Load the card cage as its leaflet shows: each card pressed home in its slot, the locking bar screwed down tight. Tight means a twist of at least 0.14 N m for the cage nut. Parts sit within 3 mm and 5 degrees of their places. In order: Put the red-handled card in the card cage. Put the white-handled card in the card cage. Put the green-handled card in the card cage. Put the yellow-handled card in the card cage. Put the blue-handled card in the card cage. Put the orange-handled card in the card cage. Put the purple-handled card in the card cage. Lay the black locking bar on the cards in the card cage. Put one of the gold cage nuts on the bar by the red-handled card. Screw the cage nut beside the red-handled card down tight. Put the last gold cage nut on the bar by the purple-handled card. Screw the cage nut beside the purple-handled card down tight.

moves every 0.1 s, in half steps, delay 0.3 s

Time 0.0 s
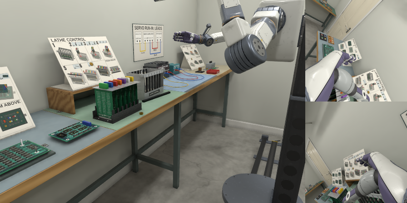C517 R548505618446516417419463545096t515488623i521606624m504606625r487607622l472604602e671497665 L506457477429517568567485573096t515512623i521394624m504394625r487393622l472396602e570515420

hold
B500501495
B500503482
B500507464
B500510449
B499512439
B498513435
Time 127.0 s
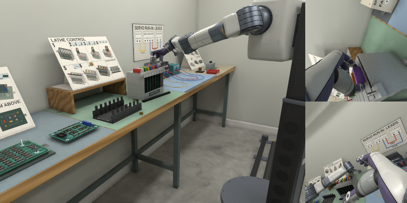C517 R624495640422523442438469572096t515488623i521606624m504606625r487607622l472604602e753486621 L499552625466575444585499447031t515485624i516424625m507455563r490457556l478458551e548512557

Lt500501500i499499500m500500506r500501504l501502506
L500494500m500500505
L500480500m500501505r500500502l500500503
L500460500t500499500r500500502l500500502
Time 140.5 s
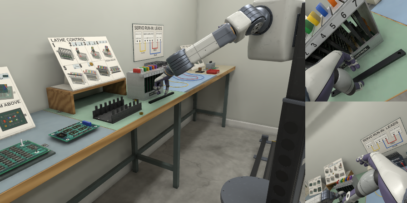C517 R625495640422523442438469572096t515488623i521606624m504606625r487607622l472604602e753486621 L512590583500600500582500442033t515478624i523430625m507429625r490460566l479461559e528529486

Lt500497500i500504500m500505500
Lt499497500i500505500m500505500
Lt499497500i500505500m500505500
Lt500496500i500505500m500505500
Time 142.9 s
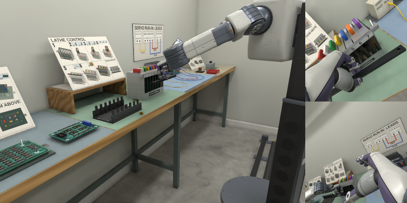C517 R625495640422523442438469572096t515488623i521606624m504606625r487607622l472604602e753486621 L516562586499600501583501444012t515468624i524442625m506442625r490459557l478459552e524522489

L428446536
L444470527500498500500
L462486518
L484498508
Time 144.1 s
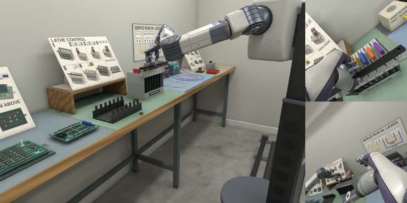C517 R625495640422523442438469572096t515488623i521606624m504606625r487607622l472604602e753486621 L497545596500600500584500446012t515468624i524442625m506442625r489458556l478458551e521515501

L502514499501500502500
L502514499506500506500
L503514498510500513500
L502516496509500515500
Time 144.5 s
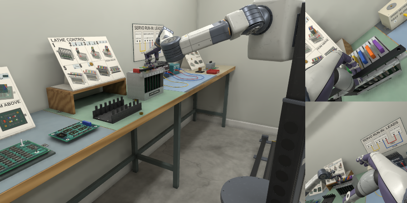C517 R625495640422523442438469572096t515488623i521606624m504606625r487607622l472604602e753486621 L497548596500600500584500446012t515468624i524442625m506442625r489458556l478458551e521516501

L503518498509500515500
hold
L500510500502500503500
hold
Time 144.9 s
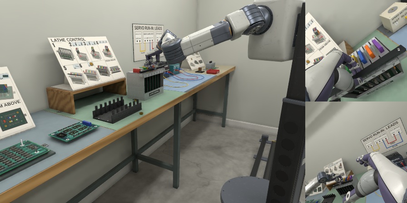C517 R625495639422523442438468572096t515488623i521606624m504606625r487607622l472604602e753486621 L497551596489599507584513447012t515468624i524442625m506442625r489458556l478458551e522519497

hold
hold
Lt500493498i499503499m500503499
Lt500499500i500501500m500499500
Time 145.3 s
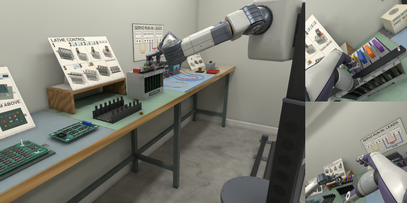C517 R625495640422523442438468572096t515488623i521606624m504606625r487607622l472604602e753486621 L497551596487599508583515447011t515468624i524442625m506442625r489458556l478458551e522519496

Lt500502500i500498500m500498500
Lt500504500i500496500m500496500
hold
Lt500502500
Lt500499500m500496500
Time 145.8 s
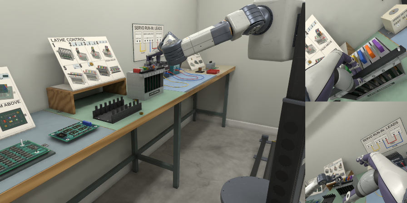C517 R625495639422523442438468572096t515488623i521606624m504606625r487607622l472604602e753486621 L497551596487599508583515447015t515471624i524440625m506442625r489458556l478458551e522519496

hold
L498504501m500495501
hold
L498496501m500495501
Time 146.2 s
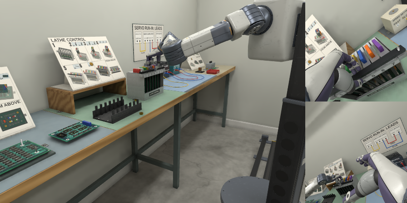C517 R625495639422523442438468572096t515488623i521606624m504606625r487607622l472604602e753486621 L498551596487599508583515447018t515472624i524438625m506441624r489458556l478458551e522519496

L498484501m500495501e494486501
L497462502m500495501
L498444501i500499500m500495501
L502442499i500498500m500499500r501502503l500500503
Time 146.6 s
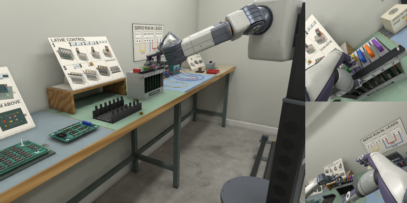C517 R625495639422523442438468572096t515488623i521606624m504606625r487607622l472604602e753486621 L498551596488599508583515447018t515471624i524438625m506439625r489458556l478458551e522519496

L502452499r500502506l501502505
L500470500r500501505l501503506
Lr500500503l500501503
Lr500500502l500500502
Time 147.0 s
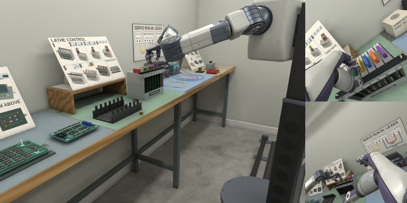C517 R625495640422523442438468572096t515488623i521606624m504606625r487607622l472604602e753486621 L498540596488599508583515447021t515471624i524436625m506434625r490459559l478458553e521514497

L500500500r500500502l500500502
Lr500500502
Li500499500r500500502
Lt500504501i500494502m500504498l501500501
Lt500517503i498480503m499516486
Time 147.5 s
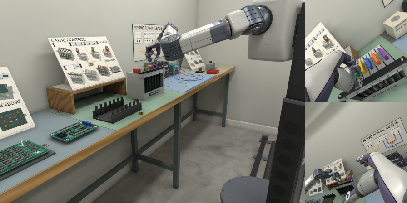C517 R625495640422523442438469572096t515488623i521606624m504606625r487607622l472604602e753486621 L498538596488599508584514447021t515471624i524436625m506435625r490460564l478460558e520514497

Lt500531501i497468501m499523466r500500501
Lt500535498i494467497m500517460l500501501
Lt500525496i494479495m501505469r500500501
Li495491497m501500484
hold
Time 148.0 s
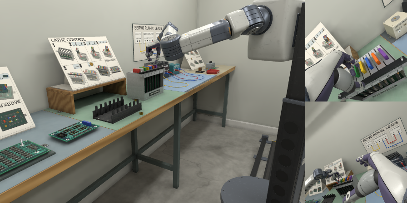C517 R625495640422523442438469572096t515488623i521606624m504606625r487607622l472604602e753486621 L498538596488599508584514447039t515487627i522416628m505451609r490460565l479460559e520514497

Lm500500495
Lm500499497
hold
hold
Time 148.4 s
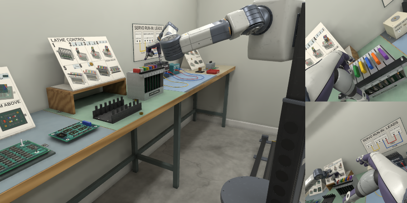C517 R625495640422523442438469572096t515488623i521606624m504606625r487607622l472604602e753486621 L498538596488599508584514447070t515511623i516396624m506457578r490460566l478461560e520514497

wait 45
L495488491502500499500t500496501i499502501
L488480477505498497500t500483501i499511501
L473492444510492494500i499511501
L461518416515486491500t500487500i500514500
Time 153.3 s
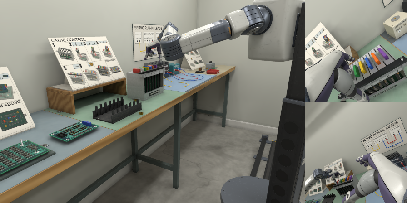C517 R625495640422523442438469572096t515488623i521606624m504606625r487607622l472604602e753486621 L498538596488599508583514447071t515512623i516395624m506456575r490460566l478461560e520514497

L451532399519484489500t500488500i500512500
L450534397521484488500t500492500i500513500e516464374
L450534397521484488500t500492500i500506500e521452380
L451538399521482488500t500495500i500505500
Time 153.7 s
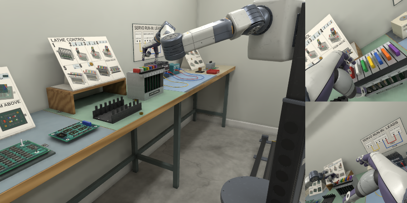C517 R625495640422523442438469572096t515488623i521606624m504606625r487607622l472604602e753486621 L491539581493598517588514455044t515493624i515412625m506456575r490460566l478461560e521512480

L451552410522480487500i500504500
L451568427524480486500i501504500m500500499l500500499
L458588460526478485500i500502500
L465602493526478485500t501496500i501505500
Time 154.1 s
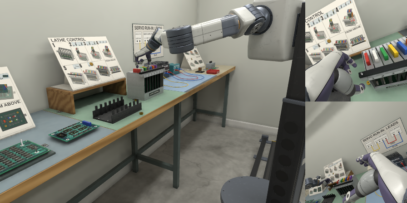C517 R625495640422523442438468572096t515488623i521606624m504606625r487607622l472604602e753485621 L482546564498596529593512466032t515485624i515420625m506456575r490460566l478461560e525504462

L475610524524480486500t501500500i500501500l501500500
L482608541522482489500i500499500m500500501
L488604549520484490500t500502500e506588552
L489596548518484491500e510582555
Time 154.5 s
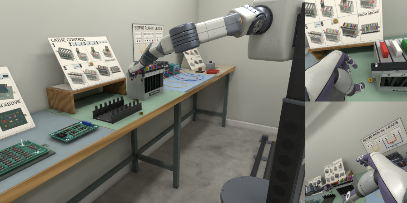C517 R625495639422523442438469572096t515488623i521606624m504606625r487607622l472604602e753485621 L474564558502589545598507482027t515482624i515425625m506456574r490460566l478461559e528503455

L492578537512488493500
L496558521507494496500
L500532507
hold
